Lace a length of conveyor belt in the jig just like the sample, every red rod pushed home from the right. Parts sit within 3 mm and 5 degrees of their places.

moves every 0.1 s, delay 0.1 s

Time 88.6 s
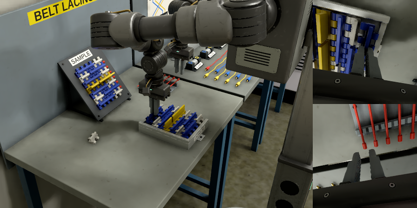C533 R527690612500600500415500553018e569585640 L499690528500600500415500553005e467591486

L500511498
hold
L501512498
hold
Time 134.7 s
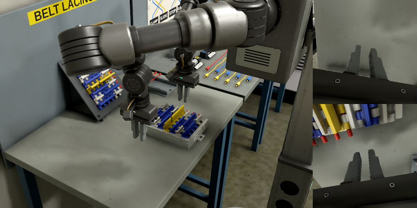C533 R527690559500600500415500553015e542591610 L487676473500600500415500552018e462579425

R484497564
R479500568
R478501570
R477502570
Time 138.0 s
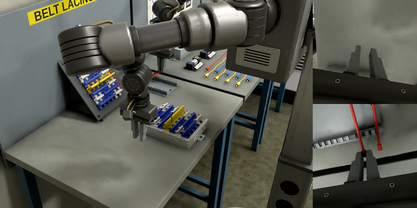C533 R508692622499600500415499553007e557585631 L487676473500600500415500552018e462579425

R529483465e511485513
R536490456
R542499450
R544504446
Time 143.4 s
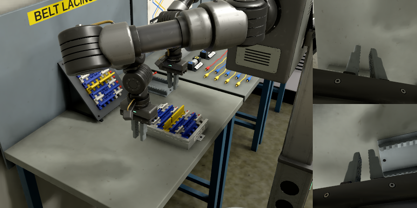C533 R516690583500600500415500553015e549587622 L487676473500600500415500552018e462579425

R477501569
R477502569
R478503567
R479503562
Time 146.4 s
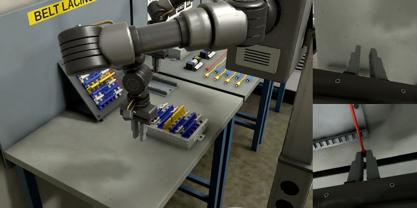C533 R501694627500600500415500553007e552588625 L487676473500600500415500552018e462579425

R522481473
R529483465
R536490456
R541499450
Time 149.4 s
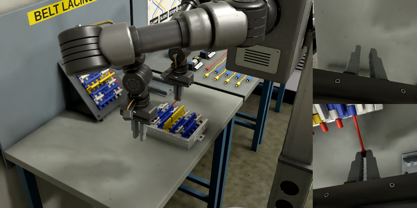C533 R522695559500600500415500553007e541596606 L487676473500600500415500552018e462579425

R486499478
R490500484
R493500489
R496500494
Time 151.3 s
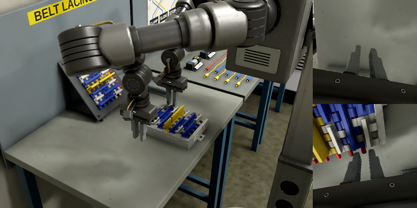C533 R517693552500600500415500552016e538594601 L487676473500600500415500552018e462579425

R517475527
R521469533
R522467534
R520470532
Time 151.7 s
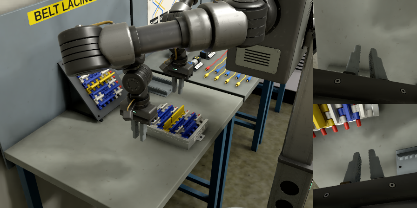C533 R524682564500600500415500553016e543585614 L487676473500600500415500552018e462579425

R516476525
R512483518
R508489511
R504495506
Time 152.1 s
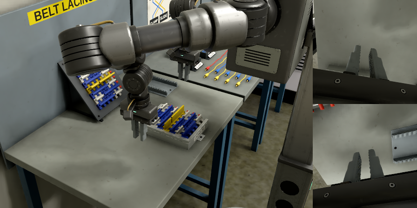C533 R529674572500600500415500552016e548579622 L487676473500600500415500552018e462579425

hold
hold
hold
hold
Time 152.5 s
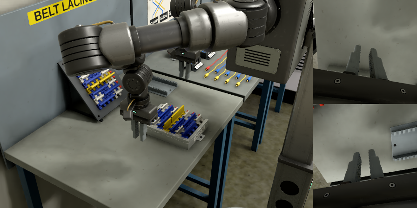C533 R530674572500600500415500553016e549579623 L487676473500600500415500552018e462579425

hold
hold
hold
hold
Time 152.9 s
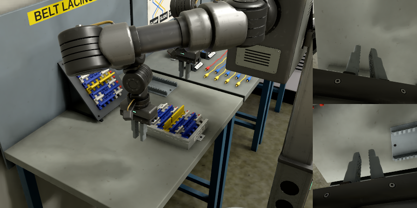C533 R530674572500600500415500553016e549579623 L487676473500600500415500552018e462579425

hold
hold
hold
hold
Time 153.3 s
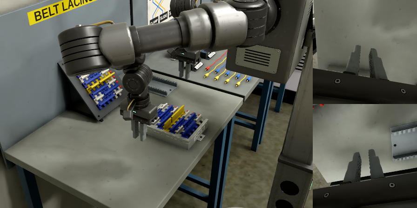C533 R530674572500600500415500553016e549579623 L487676473500600500415500552018e462579425

done
